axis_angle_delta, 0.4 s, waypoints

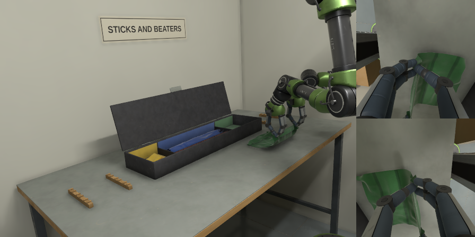R 329 -110 884, -6 0 -100, -100 3 6, 0, tips 0 -7 144, 12 5 146, -12 4 146. L 329 96 884, -5 0 -100, 100 4 -5, 0, tips 0 6 145, 12 -6 147, -12 -4 146. Base. Camera -291 1261 1295, 72 -65 -24, -68 -72 -8

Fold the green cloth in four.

right position: -2.8 0.0 -2.6; rotation: -0.19 0.98 0.03 1.5; thumb: 0.0 2.7 -1.7; index: 0.0 -2.2 -1.2; middle: 0.0 -2.0 -1.2
left position: -2.9 0.0 -2.6; rotation: -0.08 1.00 -0.06 1.6; thumb: 0.0 -2.9 -1.9; index: 0.0 2.3 -1.2; middle: 0.0 2.2 -1.2
base: 0.0 0.0 0.0
